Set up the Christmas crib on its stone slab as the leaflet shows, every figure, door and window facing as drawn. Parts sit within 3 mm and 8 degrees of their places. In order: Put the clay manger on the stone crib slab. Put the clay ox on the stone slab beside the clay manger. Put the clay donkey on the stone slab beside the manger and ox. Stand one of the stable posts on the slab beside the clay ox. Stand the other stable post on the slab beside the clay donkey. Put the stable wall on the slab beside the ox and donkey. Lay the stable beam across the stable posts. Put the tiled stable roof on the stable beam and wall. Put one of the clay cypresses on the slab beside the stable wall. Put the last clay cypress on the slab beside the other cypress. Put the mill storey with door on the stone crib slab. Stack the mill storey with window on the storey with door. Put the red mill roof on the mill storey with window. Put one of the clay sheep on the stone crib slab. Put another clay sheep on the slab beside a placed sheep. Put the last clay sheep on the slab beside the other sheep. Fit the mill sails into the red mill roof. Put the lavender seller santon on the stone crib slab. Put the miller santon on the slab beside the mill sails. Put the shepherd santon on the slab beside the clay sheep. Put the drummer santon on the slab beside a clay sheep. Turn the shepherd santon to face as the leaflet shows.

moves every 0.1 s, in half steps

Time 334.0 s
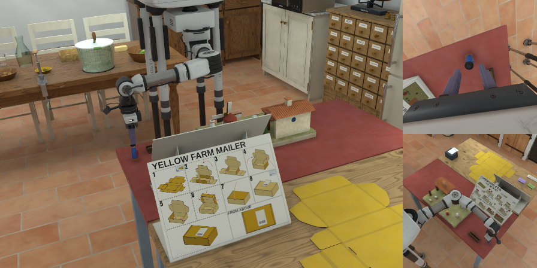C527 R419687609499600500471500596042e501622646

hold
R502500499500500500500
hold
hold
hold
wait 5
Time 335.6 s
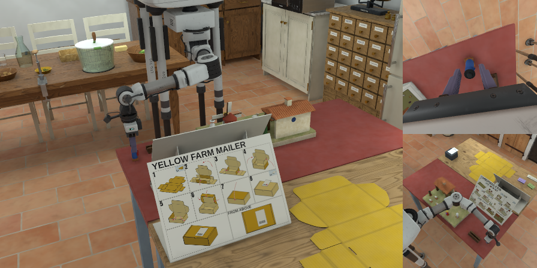C527 R419697608500600500471500596042e500626646

R502542499
R502530499
R500516500
hold
hold
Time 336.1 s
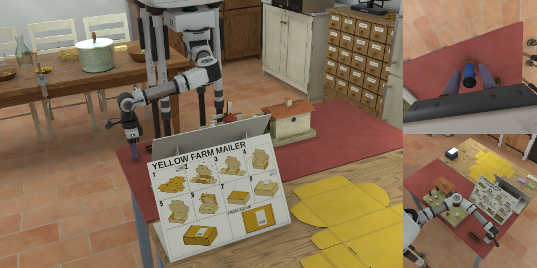C527 R419702608500600500471500596042e500629646

R500500500500500500460
R500500500500500500460
R500500500500500500460
hold
R500500500500500500469
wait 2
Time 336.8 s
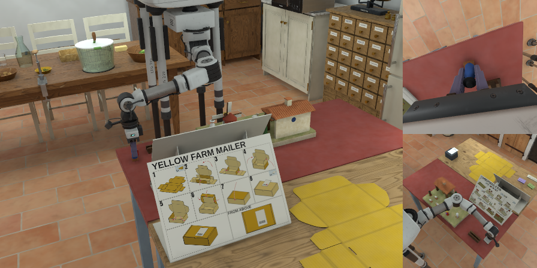C527 R419702608500600500471500596022e500629646

R500494500
R500486500
R502476499e505496502
R502472499
R500480500
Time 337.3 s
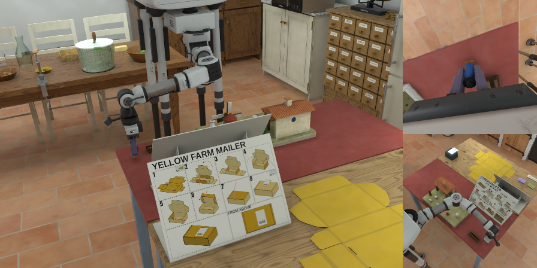C527 R419697608500600500471500596022e500629646

hold
hold
hold
hold
hold
R503478501500496500500
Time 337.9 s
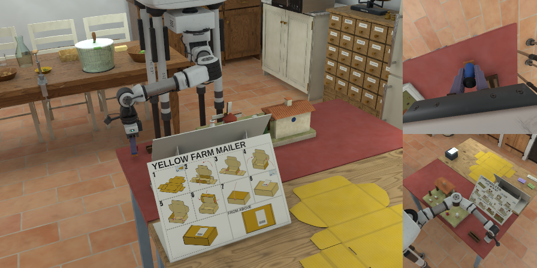C527 R419697609500600500471500596022e500628646

R508456502500492500500
R525436509500486500500
R546430518500480500500
R572438529500472500500
R589452539500466500500
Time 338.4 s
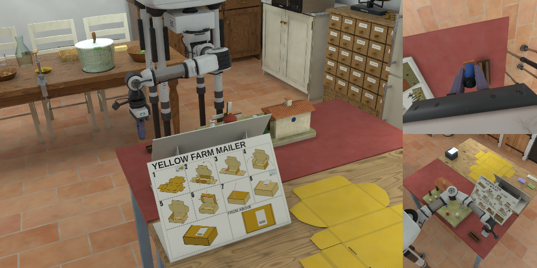C527 R431681613500600499454501589022e511619649

R598468543503462501500
R602476543503460501500
R605484543502456499500
R603486544502454499500
R603488544502452499500
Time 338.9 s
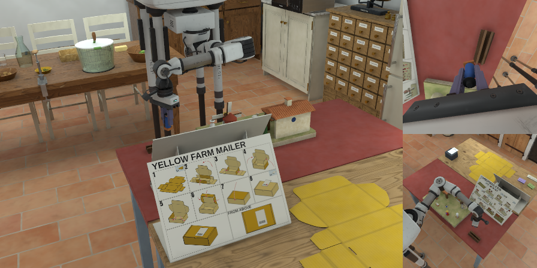C527 R457676625500600500424500565022e536612662

R604488546500452500500
R604486546500452500500
R603486544501450502500
R603488544503450501500e571492594
R605488543502450499500e565494599
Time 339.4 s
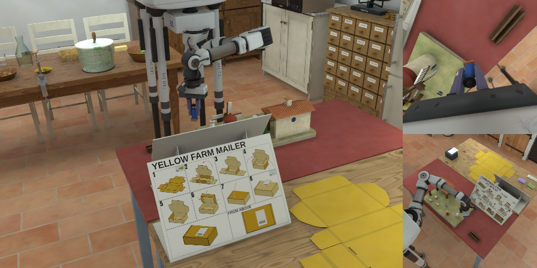C527 R485673636499600500403500525022e558608685

R603488544502452499500
R603486544500454500500
R603486544500456500500
R605488543502460499500
R605490543502462499500
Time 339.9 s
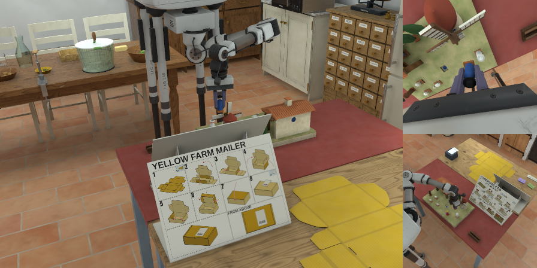C527 R512670648500600500401499486022e570606714

R603496544502464499500
R602510543500468500500
R597528541500474500500
R579556533500484500500
R555578523502492499500
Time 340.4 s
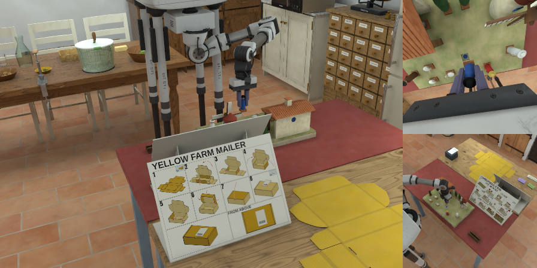C527 R536677658499600500407499463022e574610739

R526584511
R509574504e509540500
R500558500
R500542500
R500522500
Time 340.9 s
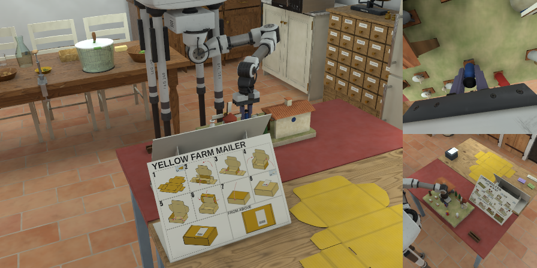C527 R538693659499600500407500463022e576619739

hold
hold
R500500500
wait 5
R498504501499500498500
R498508501
R500510500
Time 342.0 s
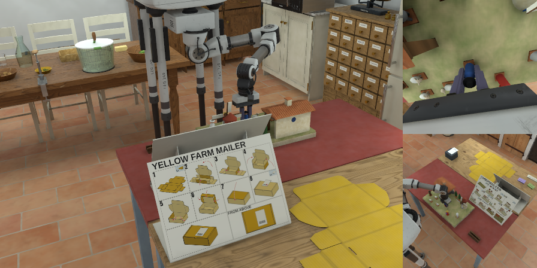C527 R538695659500600500407500462022e576619739

R500510500
R500508500
R500508500
R500508500
R500508500
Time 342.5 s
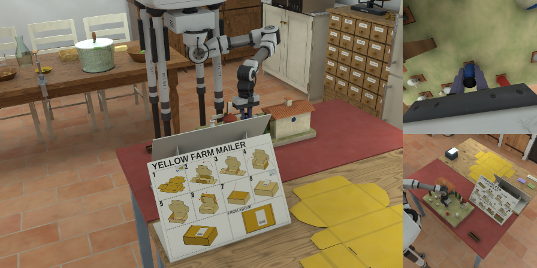C527 R538697659500600500407500463022e576620739

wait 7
R500502500500500500521
hold
hold
hold
hold
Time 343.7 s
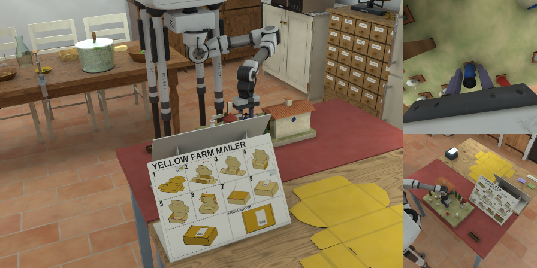C527 R538697659500600500407500463042e576621739

hold
R500488500
R500466500
R500442500
R498420501
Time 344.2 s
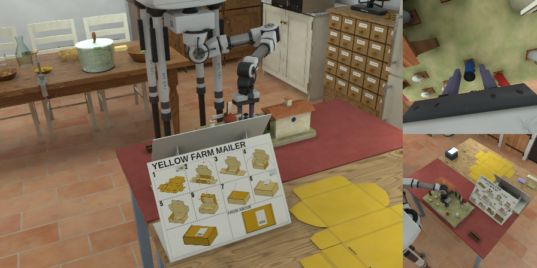C527 R538691659500600500407500463043e575617740

R501404502500500500540
R501394502500500500540
R500388500500500500540
R498386501500500500540
R491396512500500500535e486460517
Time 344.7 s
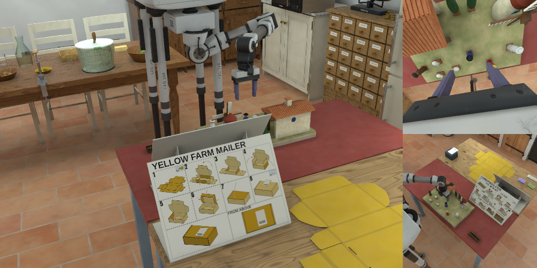C527 R538663659501600499407500463080e572604743

R479412532e487470527
R469452548
R461504558
R462540552
R474546537
